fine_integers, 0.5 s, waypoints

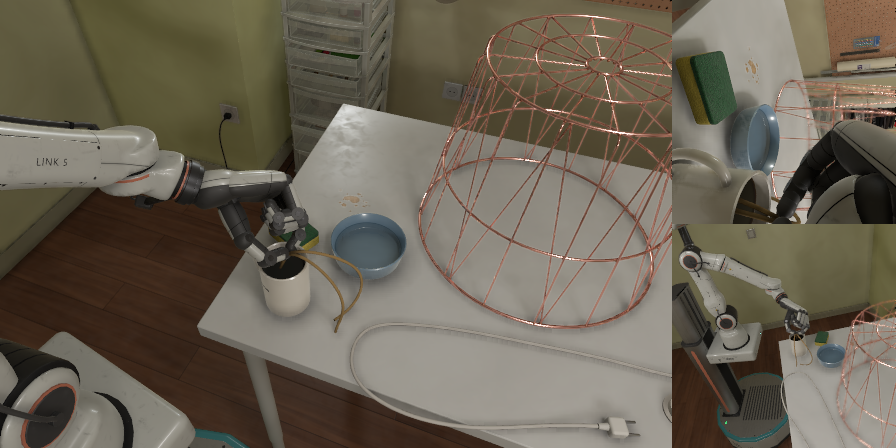R 453 -119 139, -12 -70 -70, 99 -16 -1, 0, tips 24 54 156, 27 75 157, 9 63 92, -14 60 82, -31 59 74. Camera 65 -437 756, 58 35 -74, 52 -86 0
45252,-11938,13942,19144,16329,-8034,0,2437,5397,15554,2675,7544,15686,938,6325,9150,-1396,5988,8152,-3065,5881,7388

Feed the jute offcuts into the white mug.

45219,-11857,13735,19167,16411,-7993,5,2531,5889,15277,2729,7212,15516,938,6310,9131,-1465,5966,8182,-2985,5835,7426
